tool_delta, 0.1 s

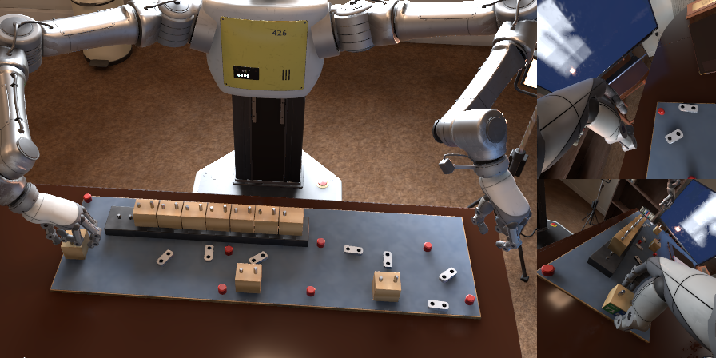R -417 1065 833, 0 100 1, 100 0 -5, 60, tips 12 13 134, 26 89 136, 7 89 135, -11 43 71. L 455 979 770, 0 100 0, -58 0 81, 14, tips 16 -29 122, 18 -72 124, 7 -47 80, -11 -43 72. Base. Camera 1116, 0 72 69, 100 -1 0

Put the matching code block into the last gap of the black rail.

R501500504500499499500t500500500i500501500m500500500r500500499 L500500500500500500499t500500500i500500500m500500500r500499500 B500500500
